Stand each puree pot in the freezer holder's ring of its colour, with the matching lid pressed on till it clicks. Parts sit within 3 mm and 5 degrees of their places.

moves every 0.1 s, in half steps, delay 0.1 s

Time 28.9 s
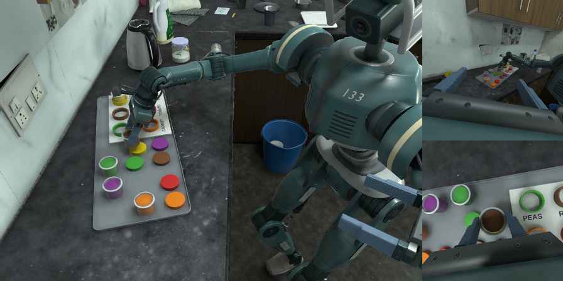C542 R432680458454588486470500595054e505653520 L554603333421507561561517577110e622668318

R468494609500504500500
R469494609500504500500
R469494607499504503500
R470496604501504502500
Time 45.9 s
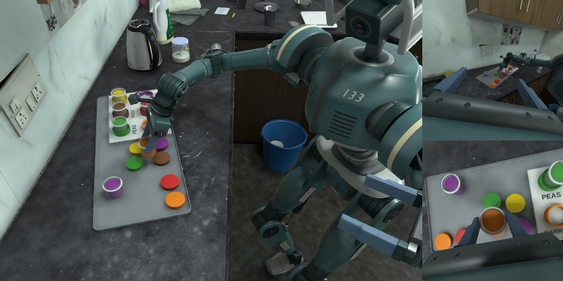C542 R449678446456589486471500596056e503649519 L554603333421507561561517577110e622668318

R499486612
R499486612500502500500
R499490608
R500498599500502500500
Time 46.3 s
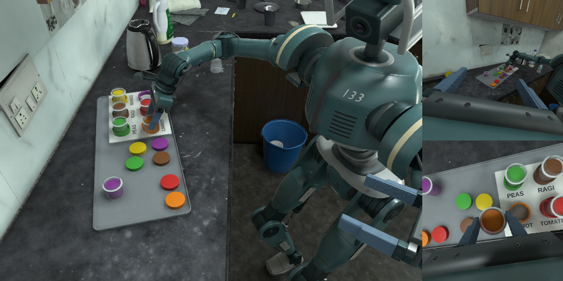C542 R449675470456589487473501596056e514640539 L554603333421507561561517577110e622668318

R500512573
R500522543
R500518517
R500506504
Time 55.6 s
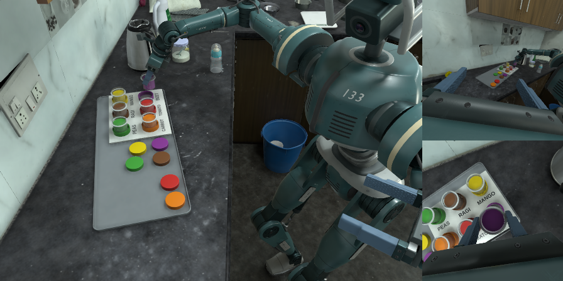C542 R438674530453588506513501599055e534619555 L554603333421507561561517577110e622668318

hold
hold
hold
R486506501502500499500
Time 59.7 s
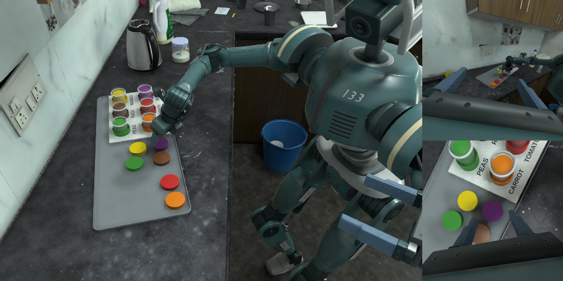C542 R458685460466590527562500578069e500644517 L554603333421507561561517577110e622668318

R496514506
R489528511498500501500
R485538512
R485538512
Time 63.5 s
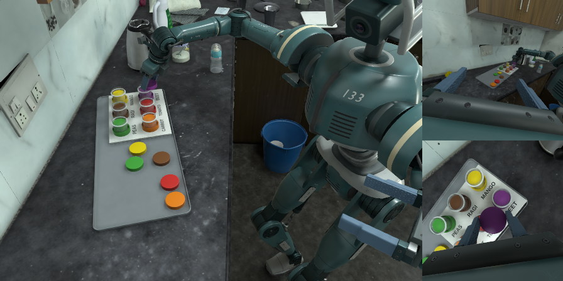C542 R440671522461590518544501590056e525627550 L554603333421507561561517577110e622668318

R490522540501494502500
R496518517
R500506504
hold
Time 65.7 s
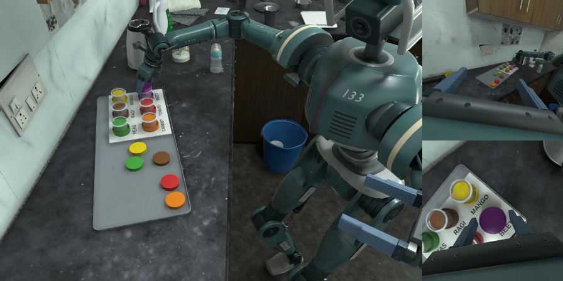C542 R433682531460590517540501592069e525628550 L554603333421507561561517577110e622668318

R509480495
R519464482
R529462454
R536470426
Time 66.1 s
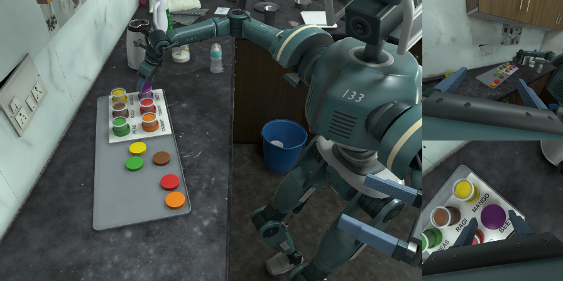C542 R435678530460590517540501592069e526627550 L554603333421507561561517577110e622668318

R536484406
R535498398
R533504397501498497500e467514476
R533506397
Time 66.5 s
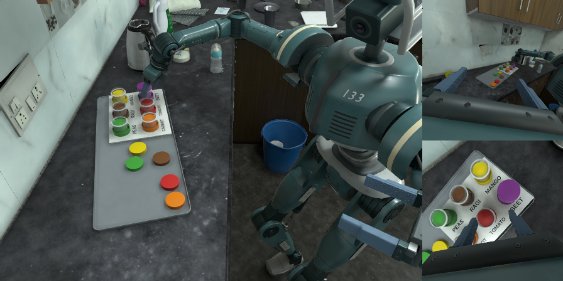C542 R443675511460590517540501592069e524628549 L554603333421507561561517577110e622668318

R535508396
R535510396
R533508397
R533508397500498500500
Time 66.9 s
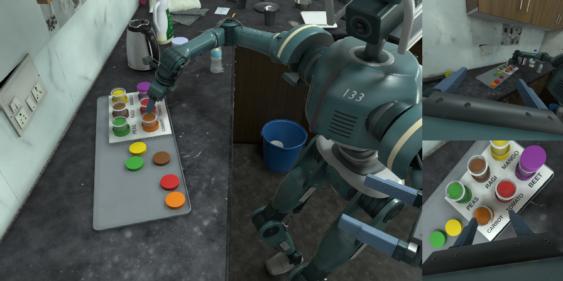C542 R450676489460590517539500592069e515633541 L554603333421507561561517577110e622668318

R533508397
R533508397e453524430
R533508397e454520421
R533506397500498500500e459522417
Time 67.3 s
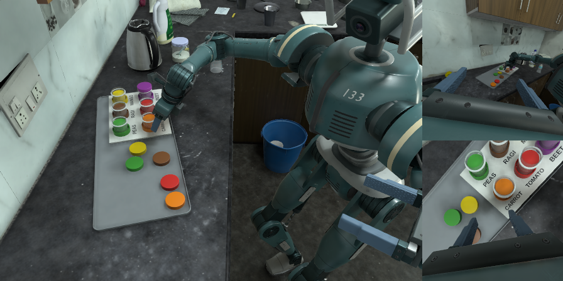C542 R457678466460590516538500592069e505639527 L554603333421507561561517577110e622668318

R535506396e461512412
R534508394e462486414
R532506395e464466413
R533506397e470460411
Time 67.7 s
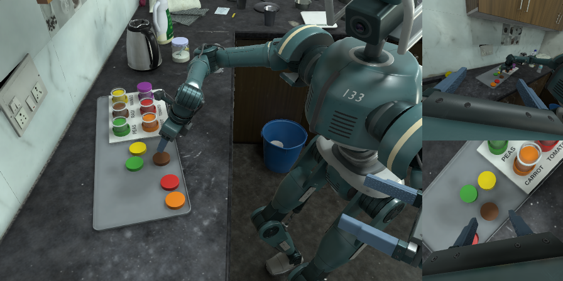C542 R465679444460590516537500593069e496640509 L554603333421507561561517577110e622668318

R532510400499498498500e479472407
R526516408e487480413
R514524437e494482440
R502528467
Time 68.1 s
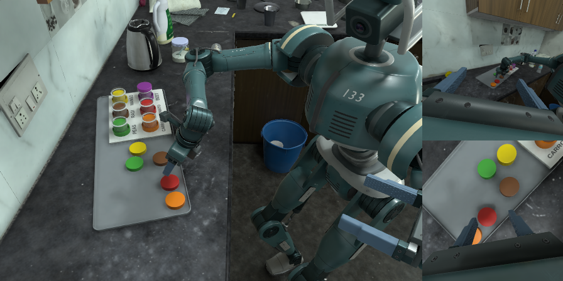C542 R471681422460590516537500593069e491634489 L554603333421507561561517577110e622668318

R498518488
hold
hold
hold
hold
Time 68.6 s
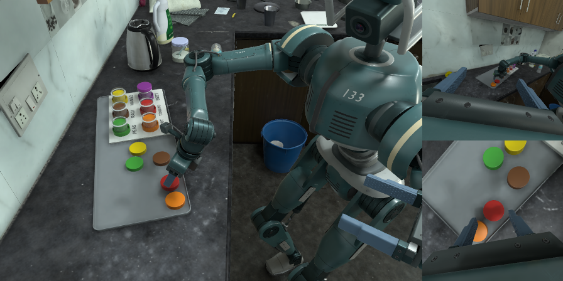C542 R471685418460590516537500593069e491633485 L555603333421507561561517577110e622668318

R494514507
R489528511499500503500
R485538510
R484540508
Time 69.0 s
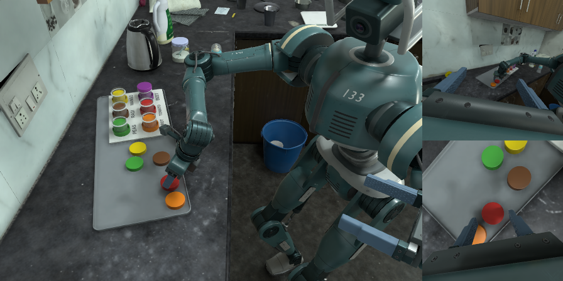C542 R470689419460590515537501593069e491635486 L554603333421507561561517577110e622668318

R485534506
R489524504
R494512502
hold
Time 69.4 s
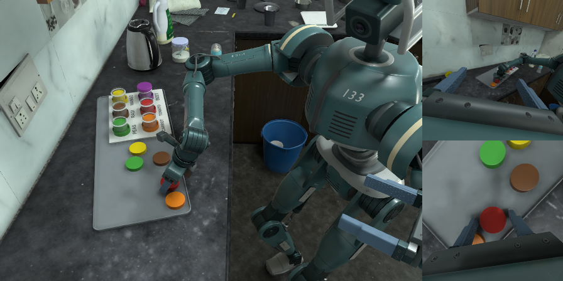C542 R467695421459590515537501593069e491638487 L554603333421507561561517577110e622668318

hold
hold
R500500500500500500497
hold
R500500500500500500497
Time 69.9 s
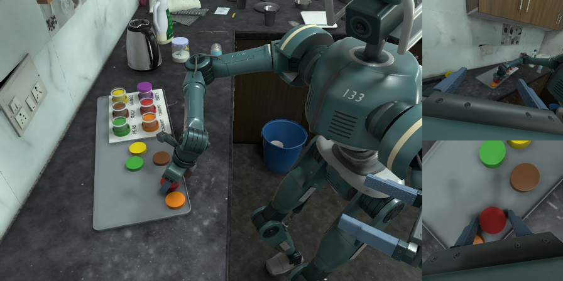C542 R467695421459590515536501593066e491638487 L554603333421507561561517577110e622668318

hold
R500500500500500500497
hold
R500500500500500500497
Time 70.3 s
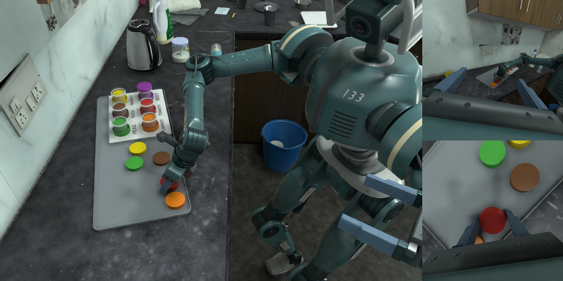C542 R467695421459590515536501593060e491638487 L554603333421507561561517577110e622668318

hold
R500500500500500500497
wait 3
R500490504
R497472510500498500500
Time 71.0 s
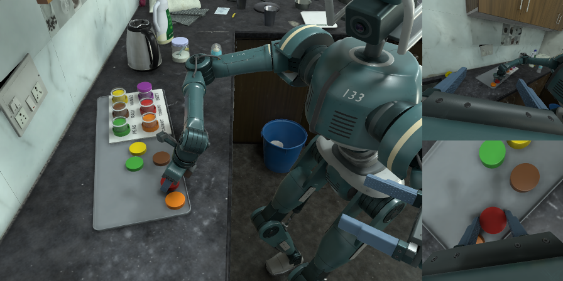C542 R467695421459590515536501593056e491638487 L554603333421507561561517577110e622668318

R491460531500496500500
R481460561500496500500
R475466585500496500500
R475472596500494500500
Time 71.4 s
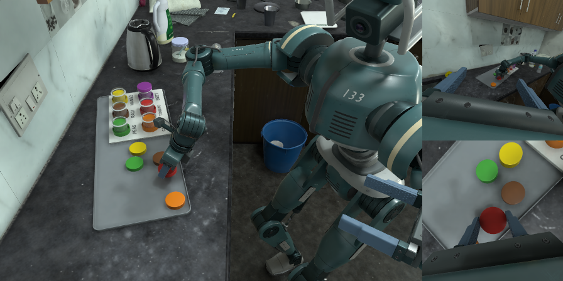C542 R464688430459590514534501594056e491634495 L554603333421507561561517577110e622668318

R474476598500494500500
R474478598500494500500e531474595
R474478598500494500500
R474478598500494500500
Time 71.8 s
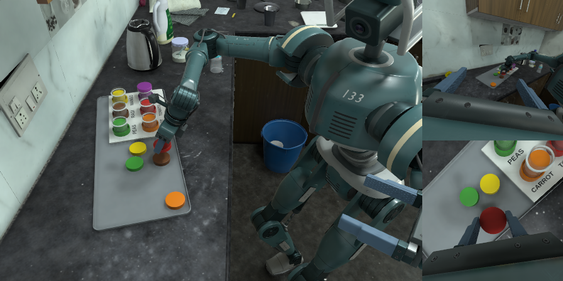C542 R459683451458590512530501596056e497630516 L554603333421507561561517577110e622668317

R472476599500494500500
R474478598502494499500
R474478598502494499500
R474478598500494500500
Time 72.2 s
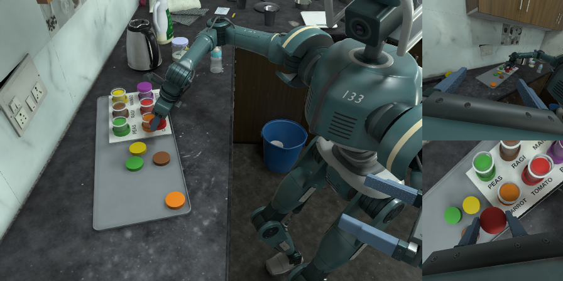C542 R453678473458590510525501597056e507627533 L555603333421507561561517577110e622668317

R475480600500494500500e556484555
R474480598501496502500
R473482596501496502500
R476488593500494500500
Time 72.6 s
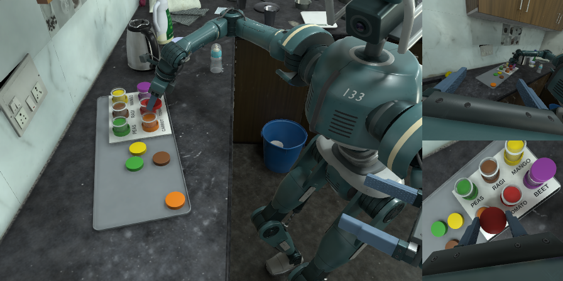C542 R448673494457590509521501598056e519624545 L555603333421507561561517577110e622668318

R480498576
R487514548500496500500
R494518522
R498510507
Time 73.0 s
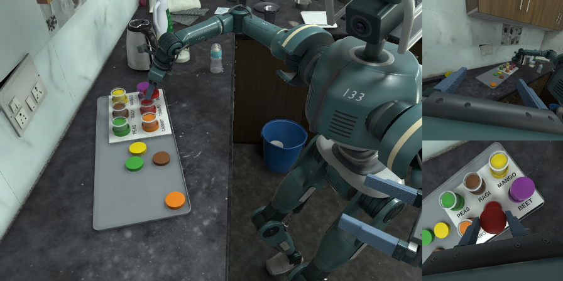C542 R444674508457590507518501598056e526623551 L554603333421507561561517577110e622668318

hold
hold
R485508499
R470514501
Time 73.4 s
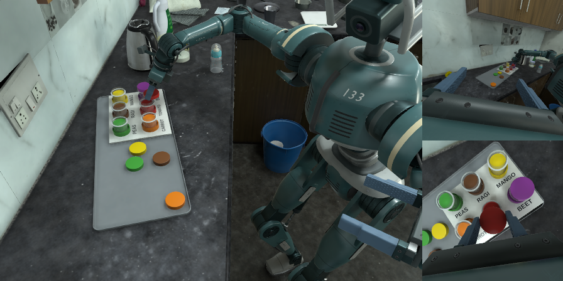C542 R443675508457590507518501598056e527624551 L555603333421507561561517577110e622668318

R473520502502500499500
R483522500
R492520501
R496518501
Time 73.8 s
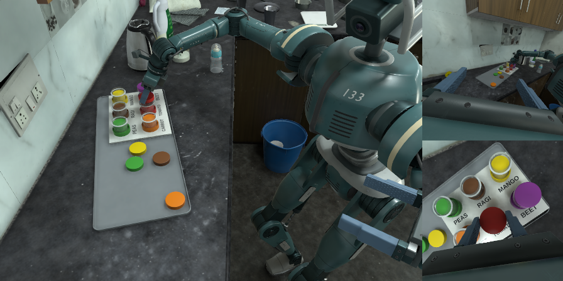C542 R438679508457590508518500598056e523625548 L554603333421507561561517577110e622668318

R500516500
R500514500
hold
hold
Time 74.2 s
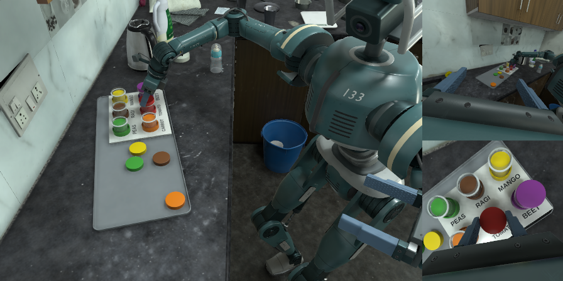C542 R438682509457590508518500598056e523625548 L555603333421507561561517577110e622668318

hold
R500504500500500500508
hold
hold
hold
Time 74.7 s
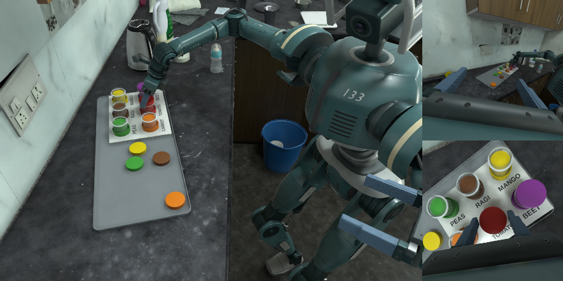C542 R438683509457590508518500598064e523625548 L554603333421507561561517577110e622668318

R506486498500498500500
R516466496500496500500
R527452476500494500500
R540450448499492498500
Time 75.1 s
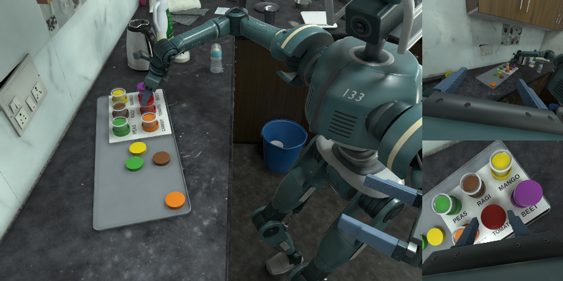C542 R440678508457590507516500599064e524625549 L554603333421507561561517577110e622668318

R546464420499492498500
R544486403500492500500
R540502394500490500500
R537510391500490500500e451502461
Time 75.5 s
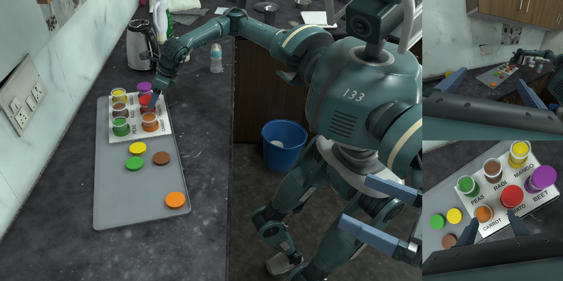C542 R450672490457590504509500600064e522624547 L555603333421507561561517577110e622668318

R537510391500490500500e447498452
R535510392500490500500
R537512391499488498500
R537514391499488498500
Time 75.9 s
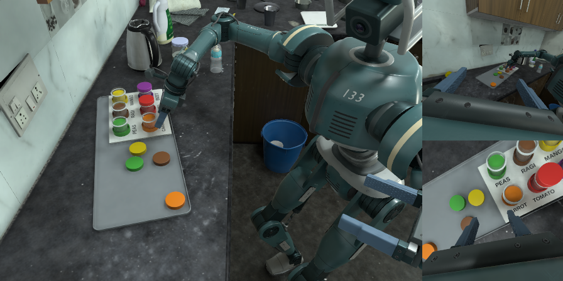C542 R458674466457590501502500600064e511625538 L555603333421507561561517577110e622668318

R537512391500490500500
R537510391500490500500
R537510391500490500500e455506412
R538512393500490500500e461506406
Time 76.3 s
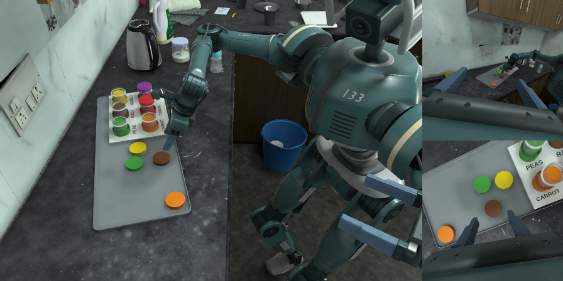C542 R466677443457590498494500600064e499627521 L554603333421507561561517577110e622668318

R538512393500490500500e467508405
R537512391499490498500e474510401
R533512393500490500500e482510398
R533516397500490500500e489508401
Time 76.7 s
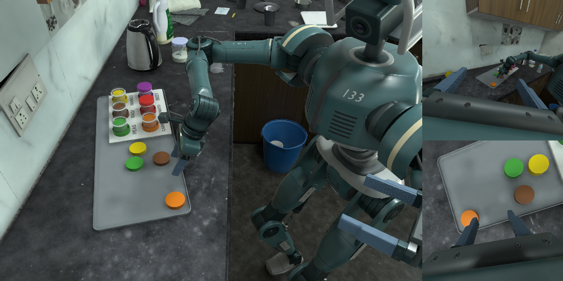C542 R474679419458590495487499599064e492629500 L554603333421507561561517577110e622668318

R523524416500492500500
R507528446498492501500
R498526473
hold
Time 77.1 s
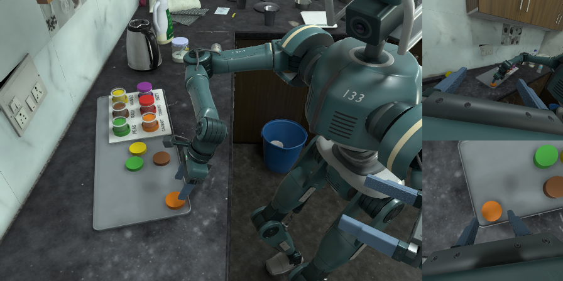C542 R477684404458590492481499598064e490631483 L554603333421507561561517577110e622668318

hold
R500500500
hold
R497508499
R492520501
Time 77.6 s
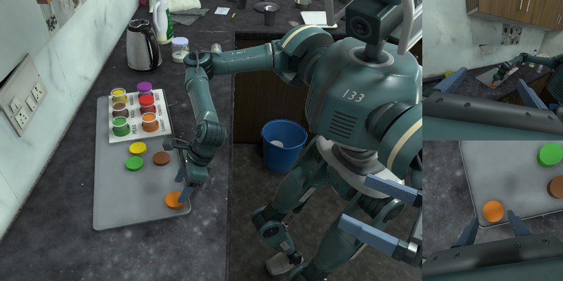C542 R477685403457590492480500598064e490632482 L554603333421507561561517577110e622668318

R486532501
R480538499
R483536496
R489528498
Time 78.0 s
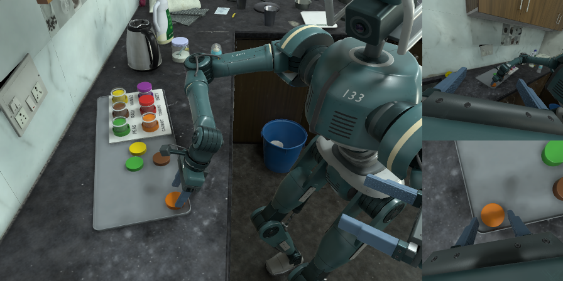C542 R474691403458590492480500598064e491635482 L554603333421507561561517577110e622668318

R493516498
hold
hold
R500500500
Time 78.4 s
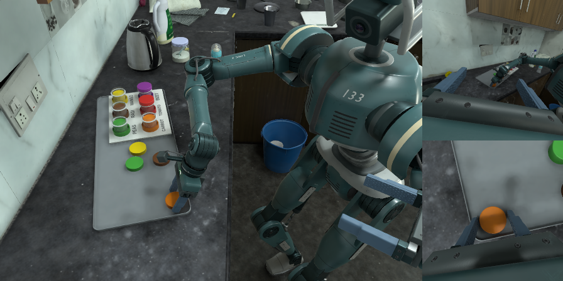C542 R472695403458590492480500598064e491637482 L554603333421507561561517577110e622668318

hold
R500500500499500498497
hold
R500500500500500500497
hold
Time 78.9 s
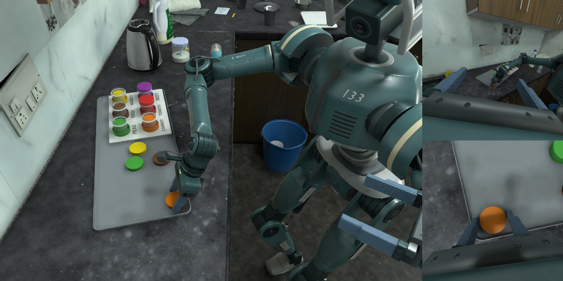C542 R472695403458590491480500598058e491637482 L554603333421507561561517577110e622668318

R500500500500500500497
hold
R500500500500500500497
hold
R498490505
R497470514
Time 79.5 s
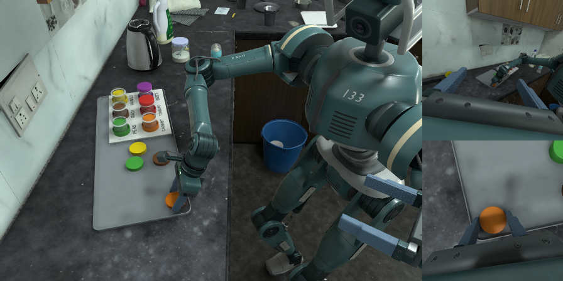C542 R472695403458590491480500598056e491637482 L554603333421507561561517577110e622668318

R489458537
R480458570
R472462594
R472470603
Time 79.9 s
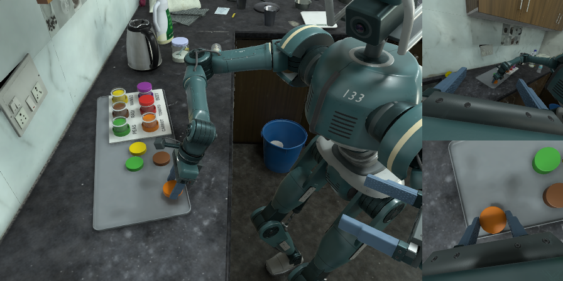C542 R470688411458590491480500598056e491634491 L555603332421507561561517577110e622668318

R472474603500502500500e521476603
R470474604
R471476606
R469476607
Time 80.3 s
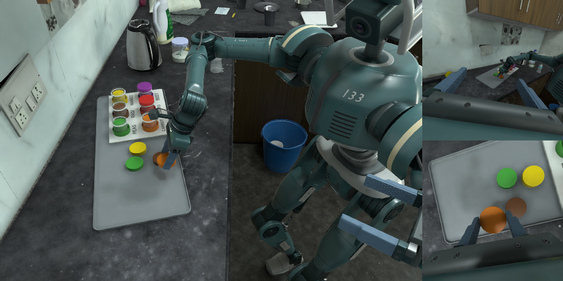C542 R464682433458590491481500598056e495629513 L554603333421507561561517577110e622668318

R471476606
R471476606500502500500
R471476606
R471476606
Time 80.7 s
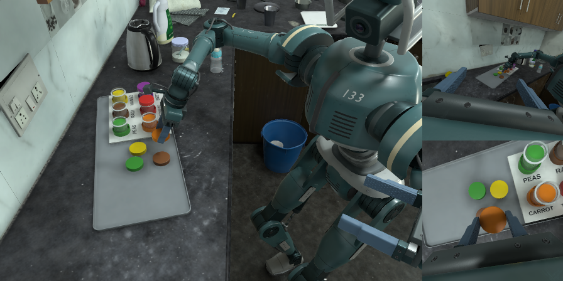C542 R458676456458590492482500598056e506626532 L554603333421507561561517577110e622668318

R472478603
R471482602
R477496584
R485514555500502500500
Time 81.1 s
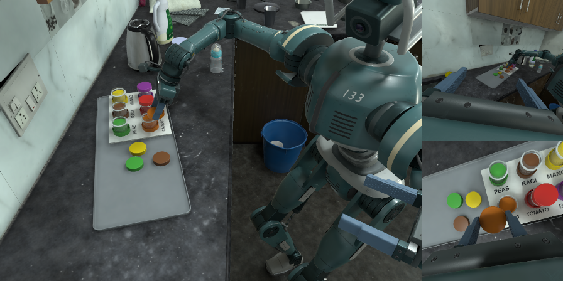C542 R451672479458590492482500598056e518625545 L555603333421507561561517577110e622668318

R493520526
R497510510
hold
R500500500
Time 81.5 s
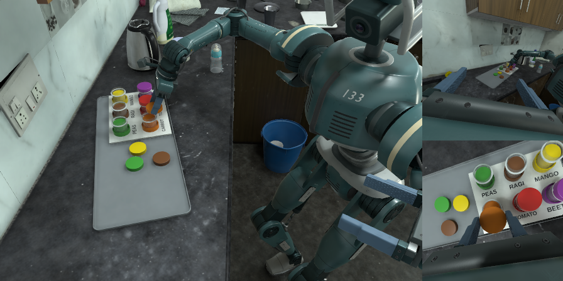C542 R449674487458590492483501598056e522625548 L554603333421507561561517577110e622668318

hold
R492504497
R477510492
R471516492502500499500
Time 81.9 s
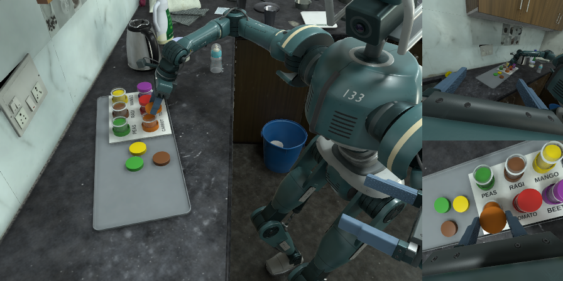C542 R448675486458590492483501598056e522625547 L555603333421507561561517577110e622668318

R476522494e482500488
R486522497e491498493
R495518498
R500516500
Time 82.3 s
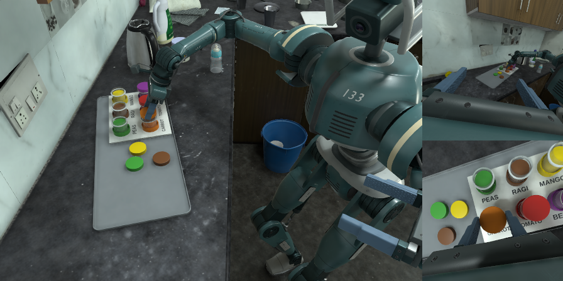C542 R444679485458590493483500598056e518625544 L554603333421507561561517577110e622668318

R500516500
R500514500
hold
hold
